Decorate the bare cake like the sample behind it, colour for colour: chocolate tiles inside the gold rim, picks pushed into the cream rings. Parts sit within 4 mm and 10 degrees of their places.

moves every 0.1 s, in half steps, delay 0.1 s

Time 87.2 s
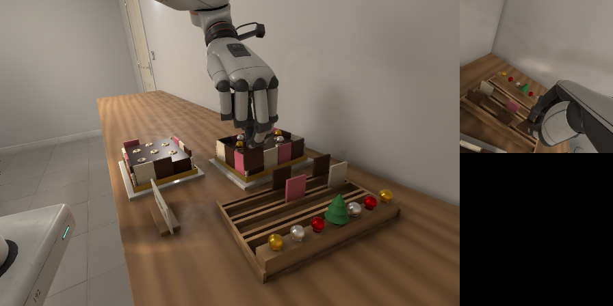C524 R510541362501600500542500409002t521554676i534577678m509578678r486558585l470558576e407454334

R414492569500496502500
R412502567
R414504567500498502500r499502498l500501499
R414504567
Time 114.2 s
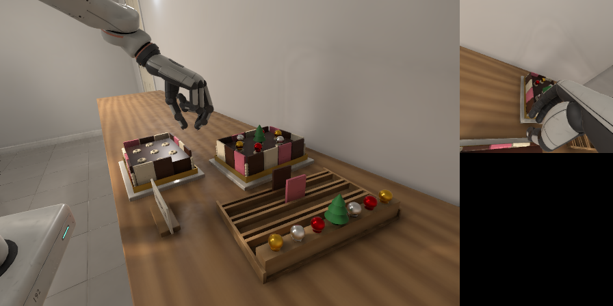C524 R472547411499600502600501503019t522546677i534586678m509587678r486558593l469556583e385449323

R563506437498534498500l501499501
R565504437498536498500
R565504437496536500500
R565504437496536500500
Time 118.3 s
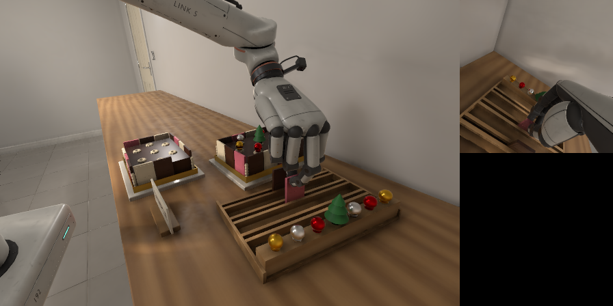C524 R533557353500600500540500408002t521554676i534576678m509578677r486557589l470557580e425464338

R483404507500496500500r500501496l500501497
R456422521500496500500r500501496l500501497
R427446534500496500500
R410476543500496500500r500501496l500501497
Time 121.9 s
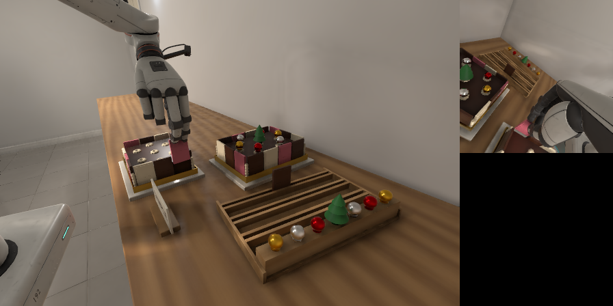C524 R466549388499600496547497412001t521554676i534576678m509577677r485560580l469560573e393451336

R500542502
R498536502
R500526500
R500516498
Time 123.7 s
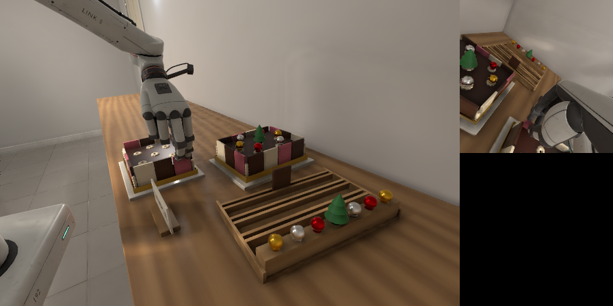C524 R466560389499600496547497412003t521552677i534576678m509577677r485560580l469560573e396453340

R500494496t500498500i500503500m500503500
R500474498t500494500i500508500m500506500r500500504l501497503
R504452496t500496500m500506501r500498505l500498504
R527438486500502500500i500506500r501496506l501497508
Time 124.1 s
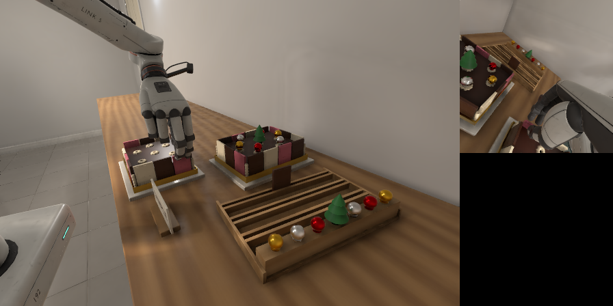C524 R466558389499600496547497412010t521550676i534581678m509582677r486560580l469559573e395453340

R554436476502504500500t501499500r500498508l501499504
R579458466502504500500m500501500l501500502
R593484461r500501505l500500502
R598504460500502500500r500500503
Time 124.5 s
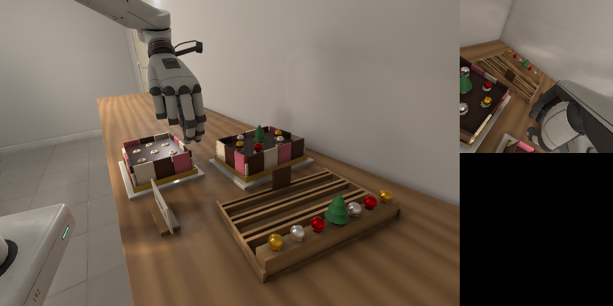C524 R477546384499600497545498411018t521547676i534586678m509586678r486557590l469557579e396452337

R598510460502504498500r500500503l500500502
R600512458502504496500l501500502
R600510458l501500502
R598510458502504496500
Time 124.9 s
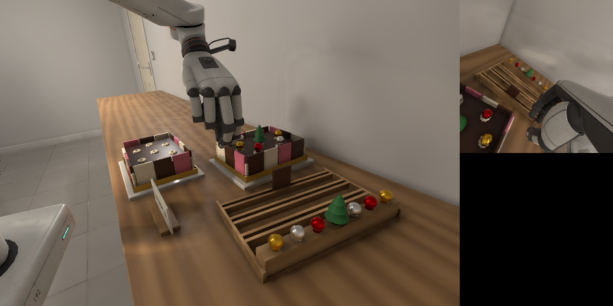C524 R501548375498600498543499410019t522547676i534586678m509587678r486557593l469557582e409456340

R598514458l500499502
R591518461
R579522466500502496500l501499501
R556526474
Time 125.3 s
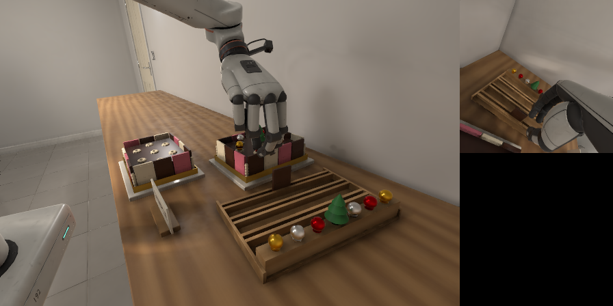C524 R519550368498600499542500409019t522547676i534586678m509587678r486557594l469556584e418461341

R533530483500502496500
R515518493
hold
R498498500
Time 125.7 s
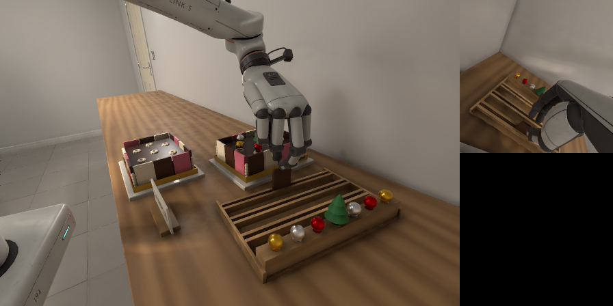C524 R528556364499600500540500408019t522547676i534586678m509587678r486557594l470555584e425465342

hold
hold
hold
hold
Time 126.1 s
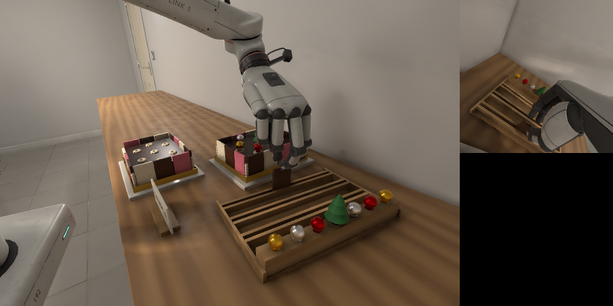C524 R528556364500600500540500409019t522547676i534586678m509587678r486557594l470555584e424465342

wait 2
R498512500t500504500i500495500m500495500
R498526500
R496528500i500495500
R496518498t500503500i500495500m500495500
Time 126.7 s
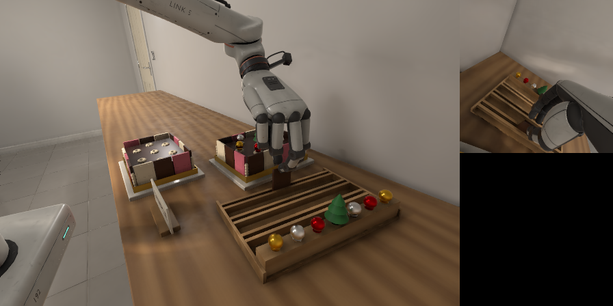C524 R528560364500600500540500409011t522550676i534582678m509582678r486557594l470555584e425465343

R498506498502500500500t500503500i500495500m500495500
Ri500495500m500495500
Rt499503500i500494500m500495500
Rt500501499i499499499m500499499
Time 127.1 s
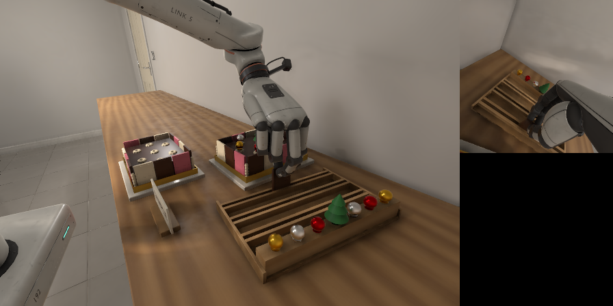C524 R528561364500600500540500409004t522552676i534578678m509578678r486557594l470555584e425465343

Rt500505498i499498498m500499498r500500498l500500498
R498494498t501510497i499498498m499498498r500500496l501500496
R498470498i499497499r500500496
R498442500500498500500i499496499m500496499r500500496l501501496
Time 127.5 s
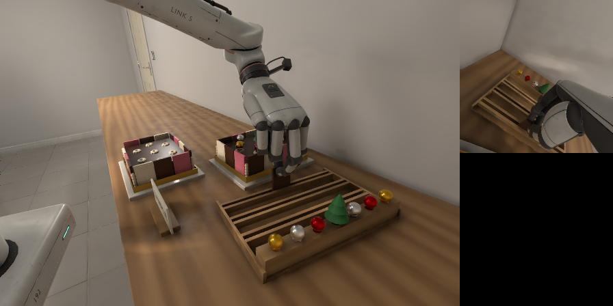C524 R528561364500600500540500409003t522553676i534577678m509577677r486557592l470555583e425465343

R496418502500488500500r500500496l501501496
R486408505500474500500i499494498m500495498r500500496
R459422513500468500500r500501496l500501497
R434444525500466500500r500501496l500501497
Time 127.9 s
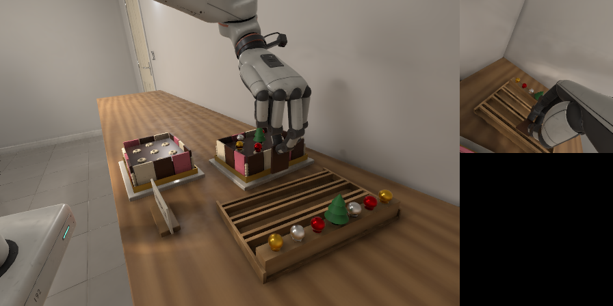C524 R526545365500600500549500413002t522554676i534577678m509577678r486557587l470556578e419461339

R417468534500464500500
R411488535500466500500r499501496l500501497
R409498535500466500500
R407500535500464502500
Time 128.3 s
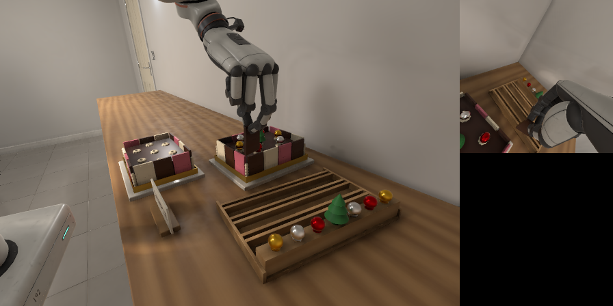C524 R510537372500600500571500429002t522554676i534577678m509577678r486558583l470558574e402452332

R407500537502464502500r500502498l500501499
R407500537502466502500
R409500535502466502500
R411500535502466502500i499496499r499502499
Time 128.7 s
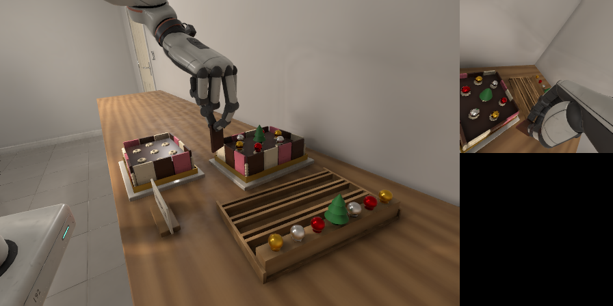C524 R487538381501600499589499454002t522554676i534577678m509577678r486560580l469559572e383448320

R409500535502464502500
R409502537502464502500
R411502535502466502500
R411500535500466504500
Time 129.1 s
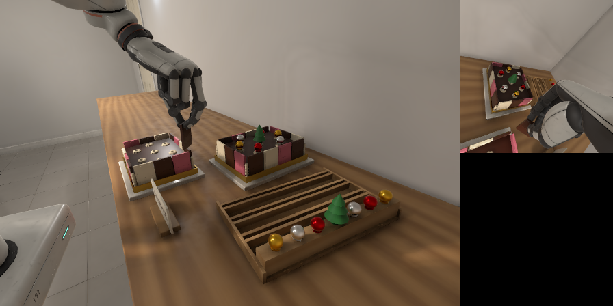C524 R469539388501600500597499477002t522554676i534577678m509577678r485561579l469559572e376448311

R409500537500464504500
R409500537502464504500
R409500537502466504500
R409500537502464502500
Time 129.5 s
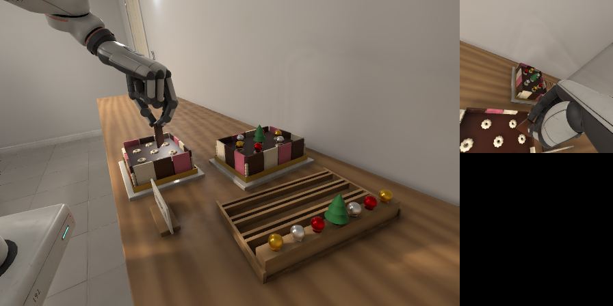C524 R449539397501600499600499504002t522554676i534577678m509577678r485561579l469559572e373450301

R411502537502464502500
R409502537502464504500
R411502537502466504500
R419500534502468504500
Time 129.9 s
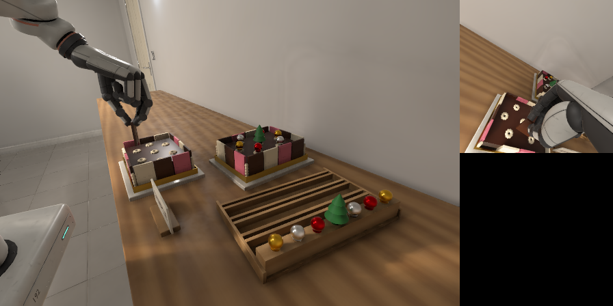C524 R429540405502600499595498530002t522554676i534577678m509577678r485561579l469559572e374451293

R434500527502474504500
R452500520502480504500
R475500510
hold
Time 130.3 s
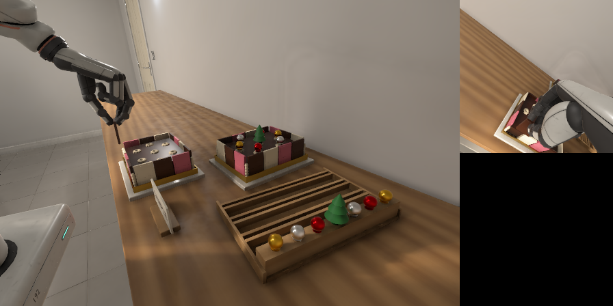C524 R415540411502600500587499549002t522554676i534577678m509577678r485561579l469559572e378452291

hold
R502496500500500502500
hold
hold
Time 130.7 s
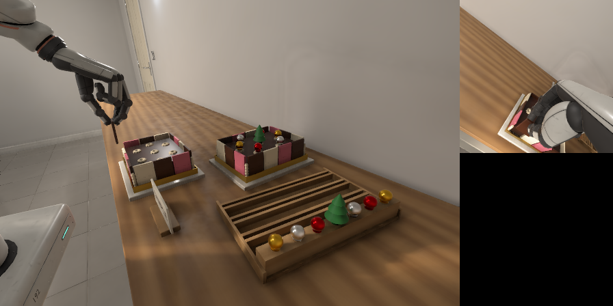C524 R413540412500600500587500550002t522554676i534577678m509577678r485561579l469559572e378452291

R502500498
hold
R502508500502500498500
R502524502507502493500
R502530502507502493500
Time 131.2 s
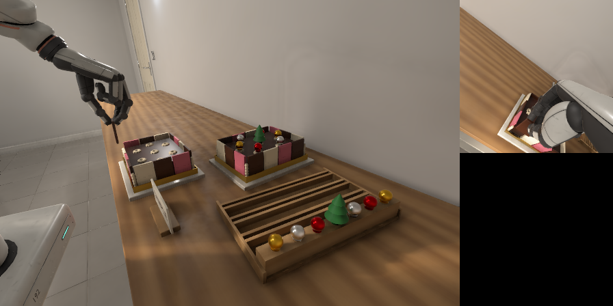C524 R414541412500600501587499550002t522554676i534577678m509577678r485561579l469559572e378452291

R502522498
R504514494500500498500
R505512490
R503518492
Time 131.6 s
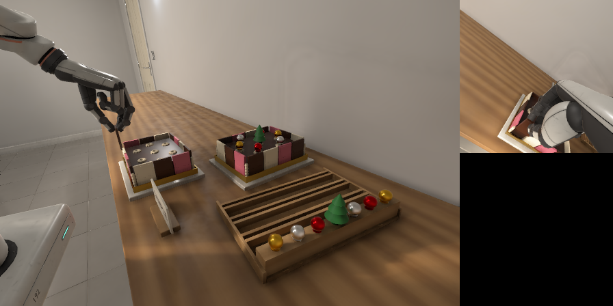C524 R414546412504600503587495549002t522554676i534577678m509577678r485561579l469559572e378452292

R502528496
R502540500
R504544502
R502540502
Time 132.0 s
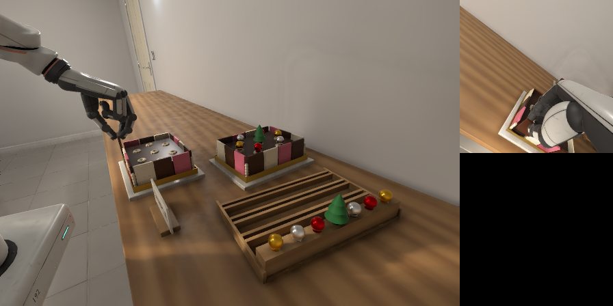C524 R415553411504600503587495549002t522554676i534577678m509577678r485561579l469559572e378451294

R500534500
R500522500
R502514498
R502506498
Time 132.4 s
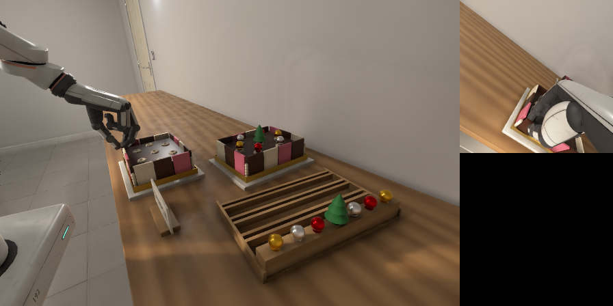C524 R415560412504600503587495549002t522554676i534577678m509577678r485561579l469559572e379450299

hold
hold
R500502498t500504499i500498499m500498499
R500504498t499500500i500499500m500499500
Rt500499500i500501500m500501500
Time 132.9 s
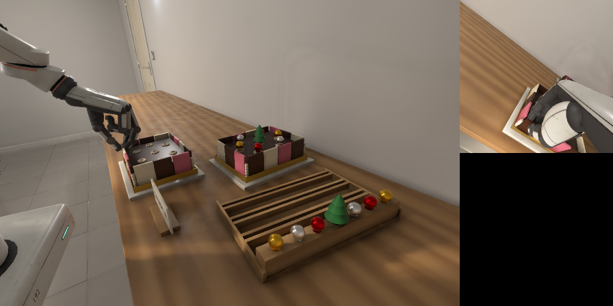C524 R415561412505600503587494549002t521553676i534577678m509577678r485561579l469559572e379450299

Rt500498500i500502500m500502500
Rt500498500i500503500m500503500
R500496498t500497500i500503500m500503500
R502476498500502500500t500492500i500510500m500510500r500498505l501498503
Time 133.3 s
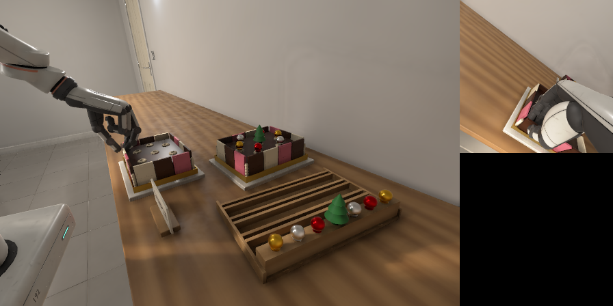C524 R415562412505600503587495549007t521551676i534579678m509579678r485561579l469559572e379450300

R511456493500506500500t500486500i500515500m500514500l501496505
R538450475500518500500t500489500m500513500r500498510l501497508
R566460455500530502500t500494500r500499507l500499504
R583476444500534502500r500500505l501500502
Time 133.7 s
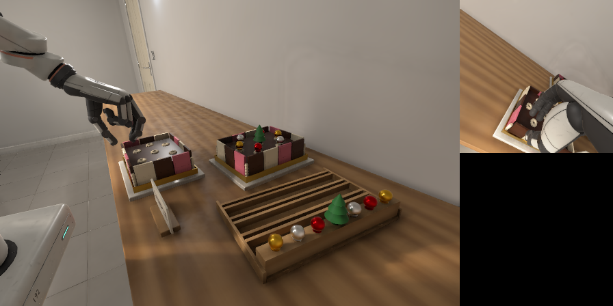C524 R423552407504600503593495537035t521538676i534594678m509594678r486558589l469556580e376451294

R587492439498536500500r500500503l501500502
R589498439498536498500r500500503
R589500439498536498500l500500502
R589500439498536498500r500499502l500500503
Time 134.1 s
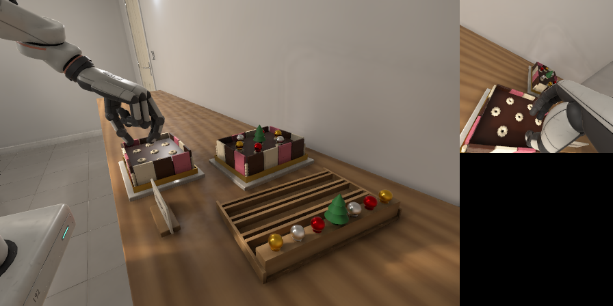C524 R439551395503600502599497514036t521538676i534595678m509595678r486558592l470556582e372451294

R587500437498536498500r500499502
R587502435498536498500l501500502
R588504433498536498500
R586502431498536498500
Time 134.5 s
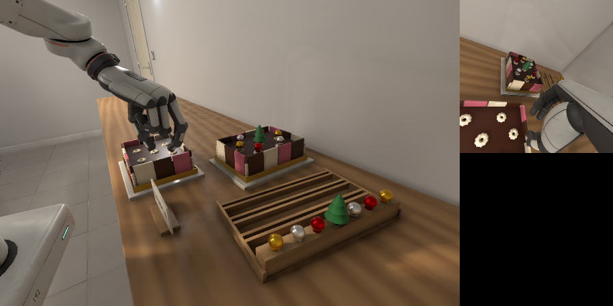C524 R458551382502600501599498488036t521538676i534595678m509595678r486557594l469555584e370450300

R580502428498536498500
R578502428498536498500
R578502426496536498500
R576502422496536498500
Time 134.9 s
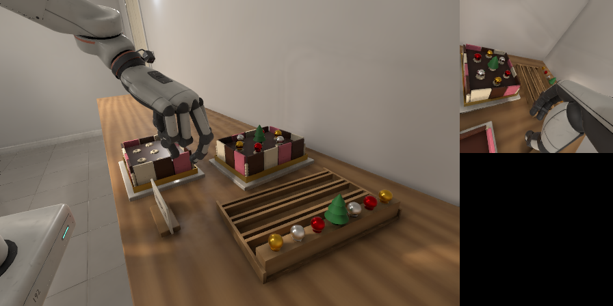C524 R476552366501600501592499462036t521538676i534595678m509595678r486557594l470555584e372449308

R573502419498536498500
R571502417498536498500
R569502415498536498500
R565502415498536498500
